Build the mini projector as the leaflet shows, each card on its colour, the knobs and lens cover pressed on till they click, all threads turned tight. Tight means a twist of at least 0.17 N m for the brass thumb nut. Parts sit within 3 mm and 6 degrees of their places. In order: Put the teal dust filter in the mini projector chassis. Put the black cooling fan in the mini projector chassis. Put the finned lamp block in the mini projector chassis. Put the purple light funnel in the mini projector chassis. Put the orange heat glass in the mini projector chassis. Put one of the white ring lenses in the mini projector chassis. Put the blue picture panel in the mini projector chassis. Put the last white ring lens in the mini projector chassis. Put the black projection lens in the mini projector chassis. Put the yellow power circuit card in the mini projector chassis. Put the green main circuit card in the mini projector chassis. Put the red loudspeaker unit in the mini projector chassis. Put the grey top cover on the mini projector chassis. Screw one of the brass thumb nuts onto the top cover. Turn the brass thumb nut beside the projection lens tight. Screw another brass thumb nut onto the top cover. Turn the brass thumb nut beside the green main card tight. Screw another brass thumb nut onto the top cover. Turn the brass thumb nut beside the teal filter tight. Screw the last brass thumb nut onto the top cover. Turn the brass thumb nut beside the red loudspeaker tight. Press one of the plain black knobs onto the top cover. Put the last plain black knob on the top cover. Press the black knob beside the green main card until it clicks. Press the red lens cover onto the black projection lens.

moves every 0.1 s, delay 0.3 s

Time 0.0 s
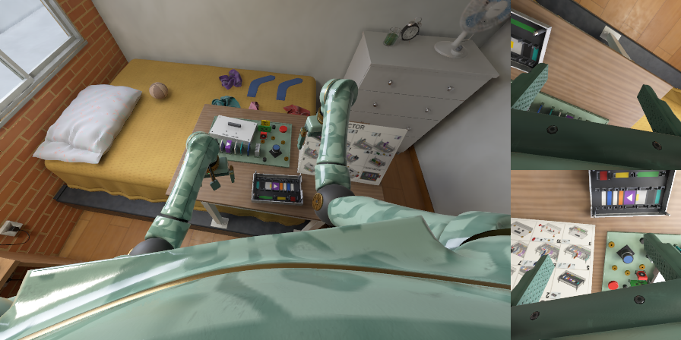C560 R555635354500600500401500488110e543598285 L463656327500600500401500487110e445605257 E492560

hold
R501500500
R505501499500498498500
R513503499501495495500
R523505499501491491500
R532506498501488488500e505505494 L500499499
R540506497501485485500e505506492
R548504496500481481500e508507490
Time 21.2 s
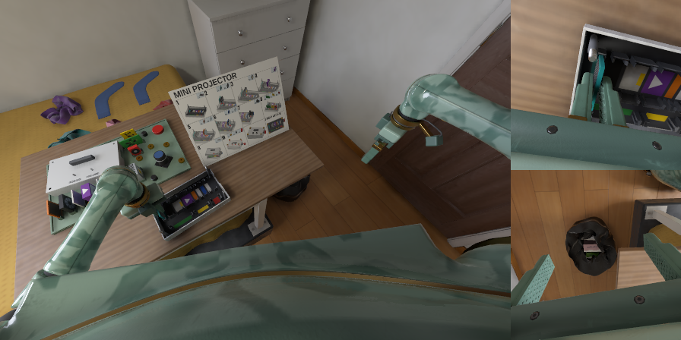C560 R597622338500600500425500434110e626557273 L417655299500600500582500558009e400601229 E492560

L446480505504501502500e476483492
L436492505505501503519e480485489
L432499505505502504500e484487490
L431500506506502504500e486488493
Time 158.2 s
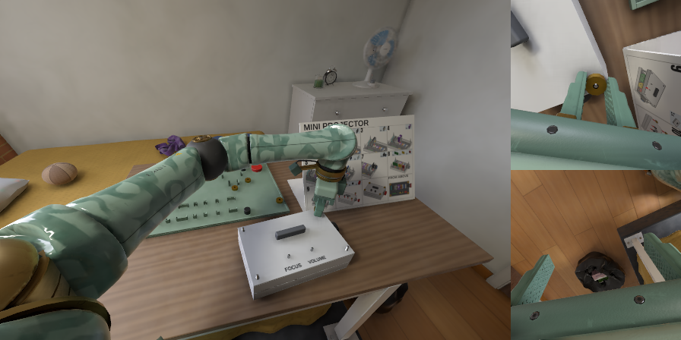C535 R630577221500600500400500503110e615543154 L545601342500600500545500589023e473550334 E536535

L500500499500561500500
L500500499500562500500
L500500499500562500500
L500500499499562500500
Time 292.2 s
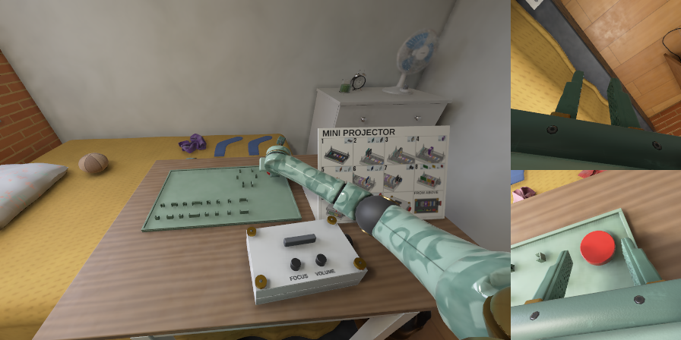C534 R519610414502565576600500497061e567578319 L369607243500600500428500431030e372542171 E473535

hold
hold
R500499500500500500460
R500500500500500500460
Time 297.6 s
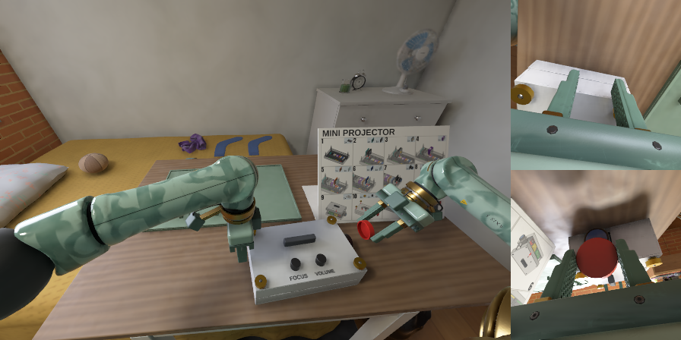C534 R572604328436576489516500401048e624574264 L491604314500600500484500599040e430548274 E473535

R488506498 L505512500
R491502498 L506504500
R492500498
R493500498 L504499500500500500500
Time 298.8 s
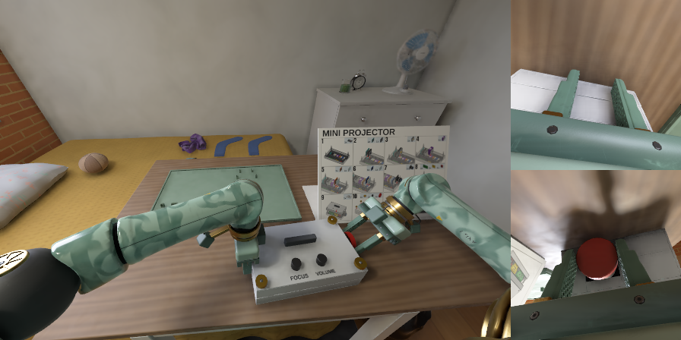C534 R564613326437577489517500401048e621581264 L493616314500600500484500599040e434557273 E473535

R491499498 L506500501
R489500498 L508500501
R489500498
hold
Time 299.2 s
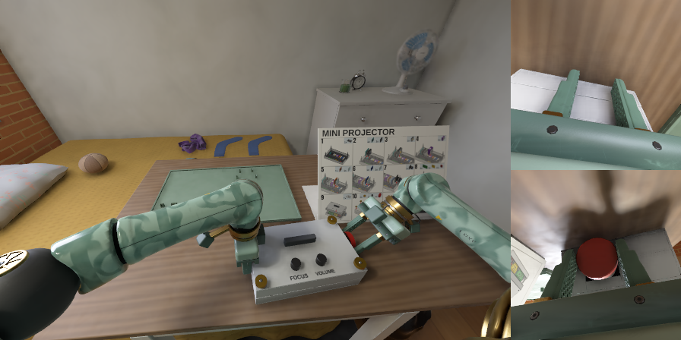C534 R563613326437577490517500401048e621581264 L493616314500600500484500599040e434557274 E473535

hold
hold
hold
hold
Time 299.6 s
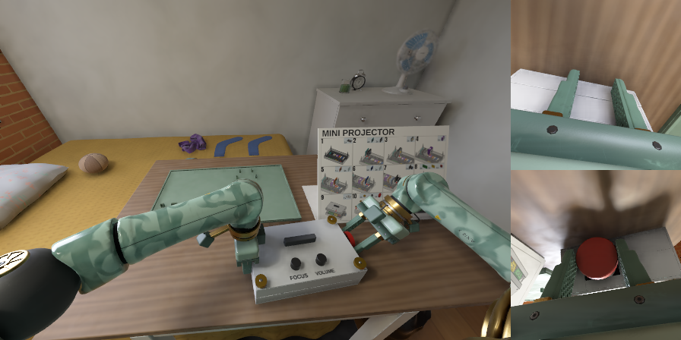C534 R563612326438578490516500401048e621581265 L493616315500600500484500599040e434557274 E473535

R491501498
R494500498 L506500500
R500500499 L501500499
R503499500 L498500499
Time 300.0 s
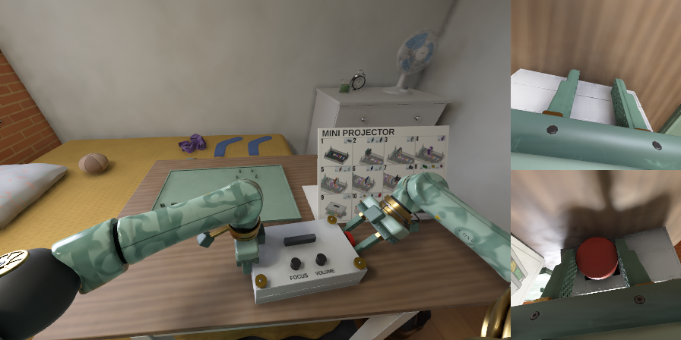C534 R563612326438578490517500401048e621581265 L493616315500600500484500599040e434557274 E473535

R504499500
hold
hold
hold
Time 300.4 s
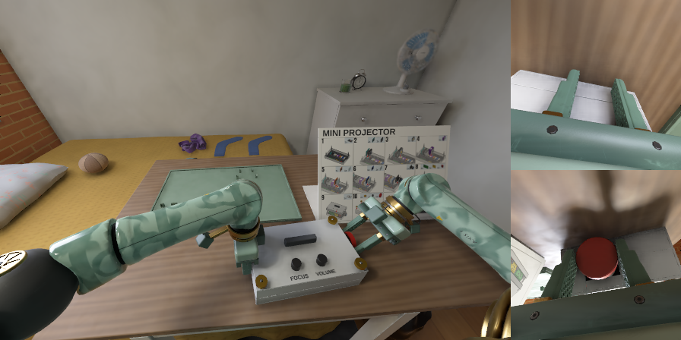C534 R563612326436576489517500401048e621581264 L493616314500600500484500599040e433557273 E473535

hold
hold
hold
hold
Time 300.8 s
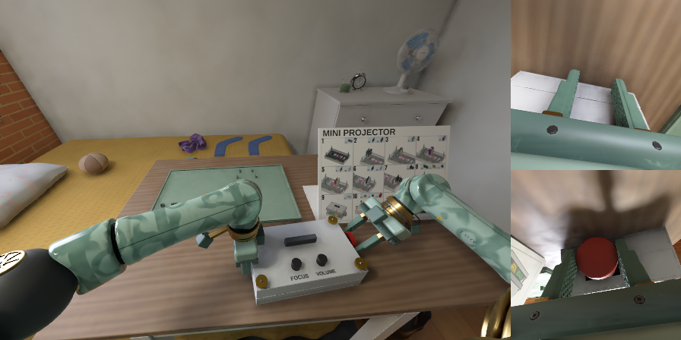C534 R563613326436576489516500401048e621581263 L493616314500600500484500599040e433557273 E473535

hold
hold
hold
hold
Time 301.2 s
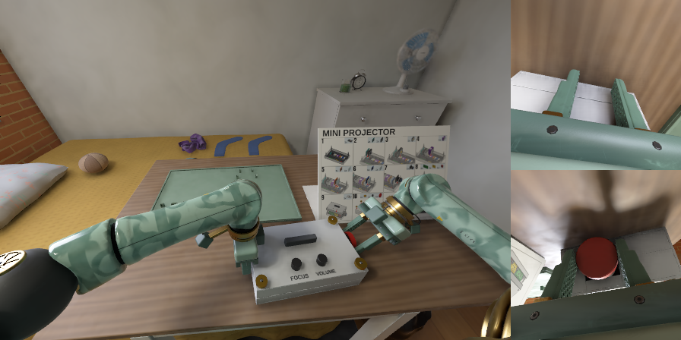C534 R563613326436576489516500401048e621581263 L493616314500600500484500599040e433557273 E473535

hold
hold
hold
hold
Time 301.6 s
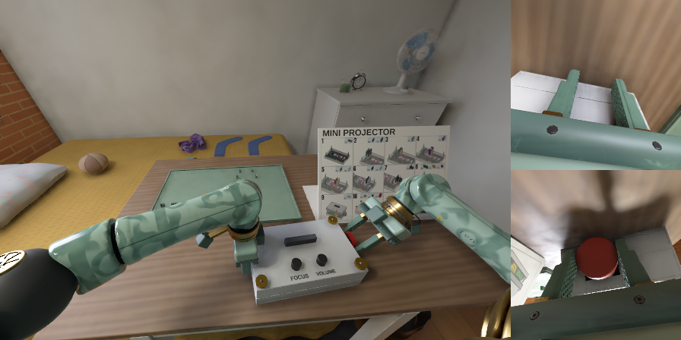C534 R563613326436576489516500401048e621581263 L493616314500600500484500599040e433557273 E473535

hold
hold
R503498500500499499514
hold
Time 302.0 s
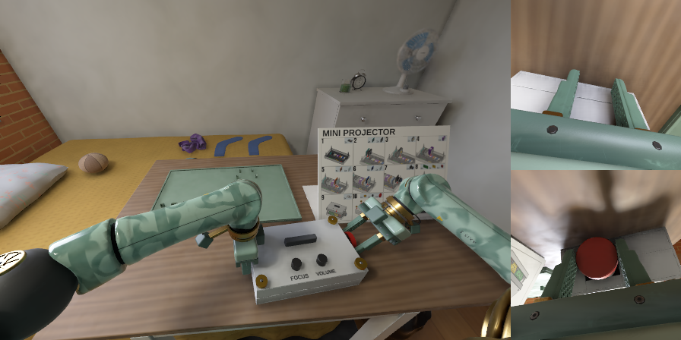C534 R563613326436576489516500401048e621581263 L493616314500600500484500599040e433557273 E473535

R502499500
R500500500
R500499500 L500499499
R507494501 L498491499
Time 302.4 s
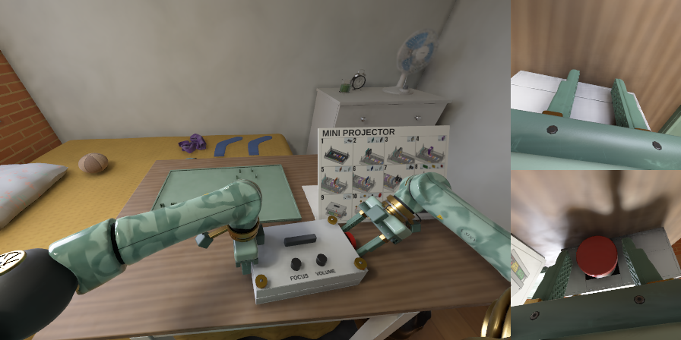C534 R564612326436576489517500401062e621580264 L493616314500600500484500599040e433557273 E473535

R517488502 L495480499
R521475503 L495467499
R519462503 L496457499
R512454502 L498453499
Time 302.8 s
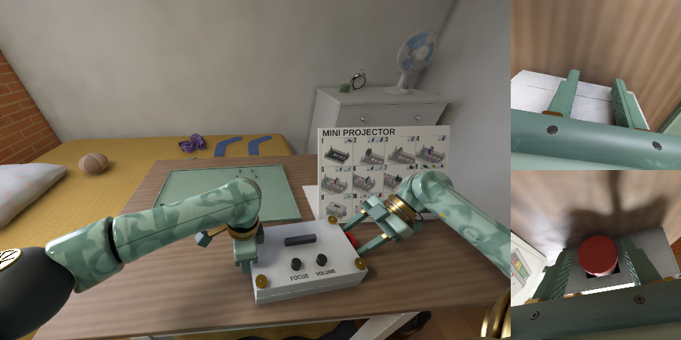C534 R566611327436576489517500402062e621580264 L492614314500600500484500599040e433556273 E473535

R504453500500500500500 L499456499
R500460500 L500463499
R499469500 L500471499
R499481500 L500482500
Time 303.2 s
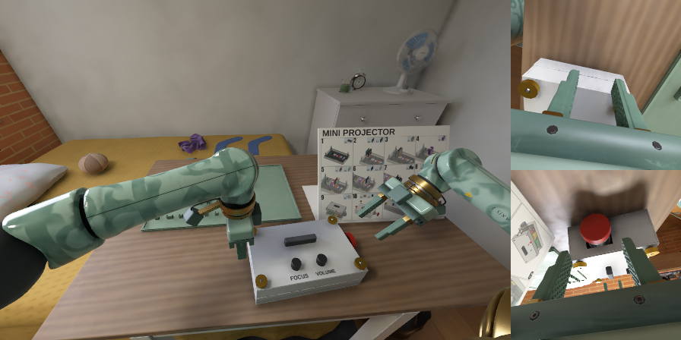C534 R573595328436576489517500401062e625571265 L491596314500600500484500599040e430545274 E473535

L500493500
hold
R500500499
R500499499
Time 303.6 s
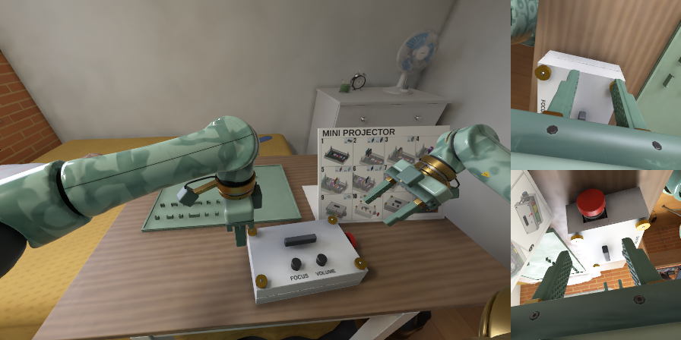C534 R572584328436576489517500401062e627564268 L491586314500600500484500599040e430536274 E473535

hold
hold
hold
hold
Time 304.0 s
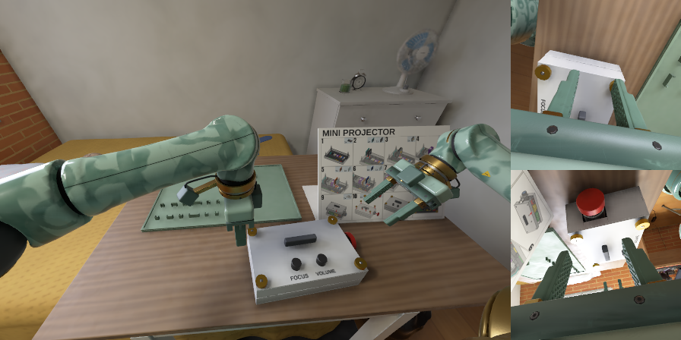C534 R572584328436576489517500401062e627564268 L491586314500600500484500599040e431536274 E473535

hold
hold
hold
hold
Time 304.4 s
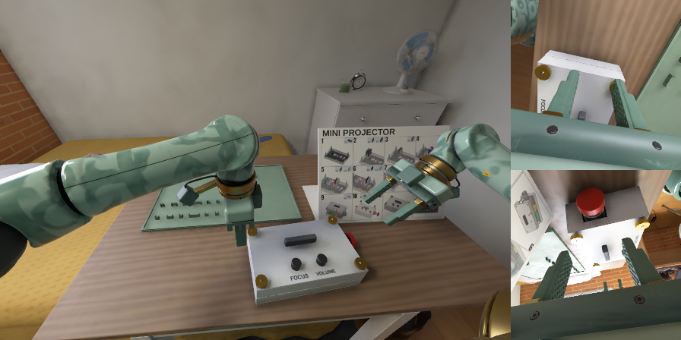C534 R572584328436576489517500402062e627564268 L491586314500600500484500599040e431536274 E473535

done
